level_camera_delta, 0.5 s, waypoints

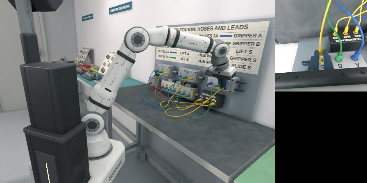R 450 226 834, 39 88 28, -57 0 82, 11. Base. Camera 408, 1 30 95, 100 -2 0

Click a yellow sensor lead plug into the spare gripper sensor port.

R504497503500500500489 B500500500
